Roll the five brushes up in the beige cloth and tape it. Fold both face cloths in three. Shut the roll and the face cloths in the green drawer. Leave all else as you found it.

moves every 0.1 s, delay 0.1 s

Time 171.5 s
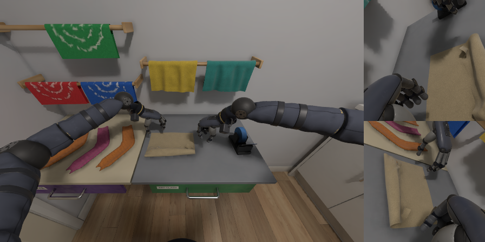C539 R527603347500600500419500558009t515529625i515563626m507544574r490540566l478539559e615545292 L466610369500600500410500456058t515490624i521417626m504417625r488416622l472414609e395570299 E500539

hold
hold
R499500499499501501500
R495499497497502503500
R491498494494504506500
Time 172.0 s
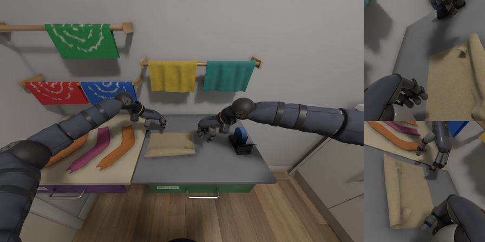C539 R526603346498600498420499559009t515529625i515563626m507544574r490540566l478539559e615546292 L466610369500600500410500456058t515490624i521417626m504417625r488416622l472414609e395570299 E500539

R488496492492506509500e500500500
R485495490489508512500e501499499
R481493488485510515500e500500500
R478490486482512517500e499502501
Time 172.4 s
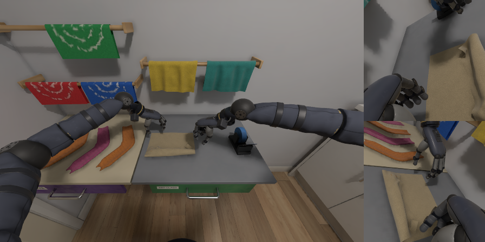C539 R519600341479596483428496569009t515529625i515563626m507544574r490540566l478539559e615546292 L466610369500600500410500456058t515490624i521417626m504417625r488416622l472414609e395570299 E500539

R476486486479514519500e499502501
R475483487476516521500e501505500
R474479489472518523500e501505500
R475475492468520524500e499502501
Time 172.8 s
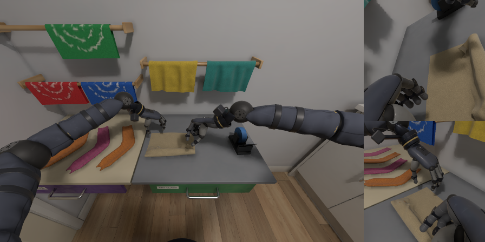C539 R506592335445574461446504584009t515529625i515563626m507544574r490540566l478539559e615547292 L466610369500600500410500456058t515490624i521417626m504417625r488416622l472414609e395570299 E500539

R477472497465521524500e499502501
R479469502462522525500e500506501
R483468507459523526500e501505500
R488469513457524526500e499504501
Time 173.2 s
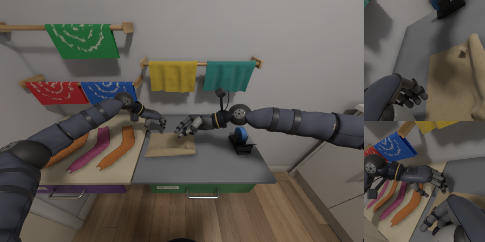C539 R496577335412522458468538587009t515529625i515563626m507544574r490540566l478539559e614548293 L466610369500600500410500456058t515490624i521417626m504417625r488416622l472414609e395570299 E500539

R493471519455524526500e499505501
R498474524454524527500e499505501
R503480527453524527500e500503500
R507485529453523526500
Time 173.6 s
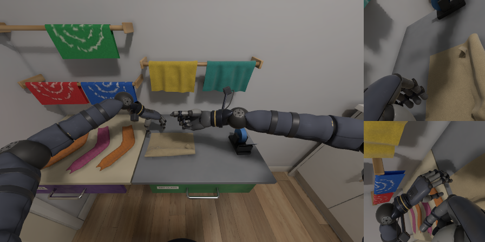C539 R494563347406466498471578556009t515529625i515563626m507544574r490540566l478539559e614549293 L466610369500600500410500456058t515490624i521417626m504417625r488416622l472414609e395570299 E500539

R511491529454522525500
R513498528456522524500
R515505525456521522500
R517511521456521521500e500501500
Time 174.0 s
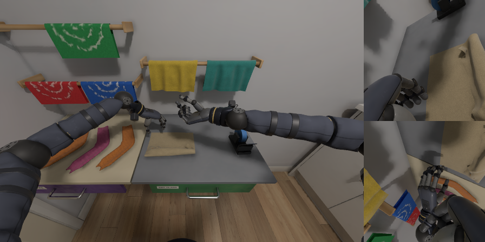C539 R501561362431454555451586510009t515529625i515563626m507544574r490540566l478539559e614550293 L466610369500600500410500456058t515490624i521417626m504417625r488416622l472414609e395570299 E500539

R518516518456521521500e500500500
R519523514456522520500e499501501
R519526509456522519500
R519529504455523519500
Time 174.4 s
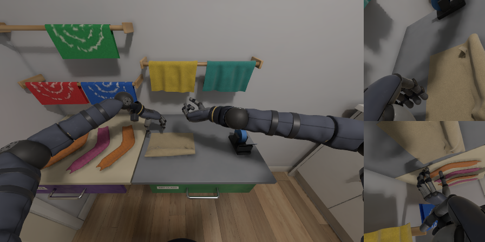C539 R511573369466489593425563480009t515529625i515563626m507544574r490540566l478539559e614551293 L466610369500600500410500456058t515490624i521417626m504417625r488416622l472414609e395570299 E500539

R519529499456524519500
R517529494456525519500
R516528490457525519500e501497499
R514524485460525517500e499495500
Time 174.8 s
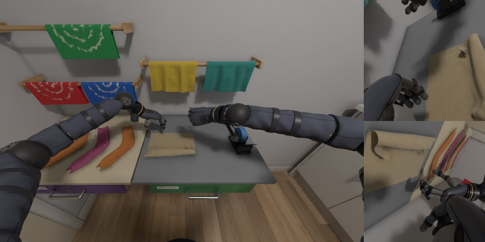C539 R519588367496547588404523483009t515529625i515563626m507544574r490540566l478539559e614550293 L466610369500600500410500456058t515490624i521417626m504417625r488416622l472414609e395570299 E500539

R511520482462525515500e501495499
R508516481464524514500e500496500
R506512481466522513500e500498500
R504509480470520511500e501498499
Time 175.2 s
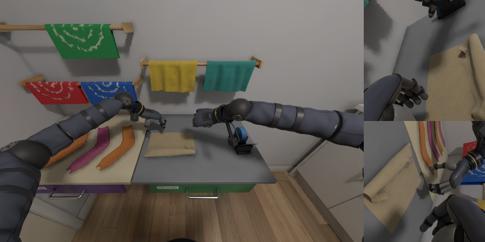C539 R524597357506586550401499513009t515529625i515563626m507544574r490540566l478539559e614548293 L466610369500600500410500456058t515490624i521417626m504417625r488416622l472414609e395570299 E500539

R503506481473519509500e501498499
R501503483476516507500e500498500
R500501485480513506500e500498500
R500500487484511505500
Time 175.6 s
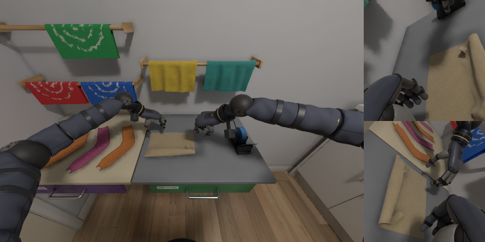C539 R524599348503599515407497538009t515529625i515563626m507544574r490540566l478539559e614548293 L466610369500600500410500456058t515490624i521417626m504417625r488416622l472414609e395570299 E500539

R500500490487509503500
R500500493491506502500
R499500496495504501500
hold
